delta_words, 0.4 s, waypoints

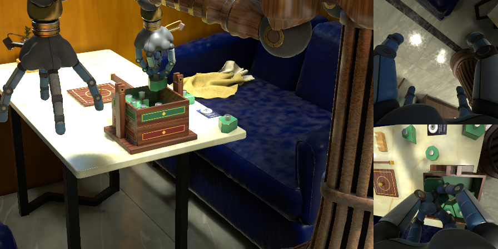R -92 681 2053, 6 96 26, -23 27 -94, 0, tips 0 12 158, 18 0 178, 0 -25 113, -18 0 178. L -302 538 1337, 0 100 0, -35 0 94, 195, tips 0 110 179, 110 0 179, 0 -110 179, -110 0 179. Base. Camera 895, 1 39 92, 100 -2 0

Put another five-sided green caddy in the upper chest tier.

R right 1 down 1 near 1 tipaway 0 open 1t500502498i488500494m500499500r513500493 L right 0 tipaway 0 B500500500
